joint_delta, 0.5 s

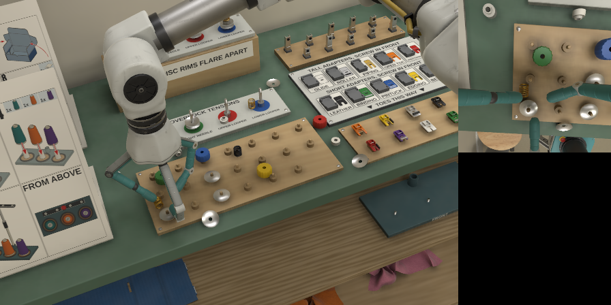R joints 48 91 -60 97 -91 75 24, 396 -524 1, 0 0 -100, -95 31 0, 39, tips 0 -26 168, 23 13 168, -22 13 167. Torso joints 350. Base. Camera 368 112 732, -10 -71 -70, -97 22 -9

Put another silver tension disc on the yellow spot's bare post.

R502482505509486510515501t500500500i499500500m500500500 B500500500
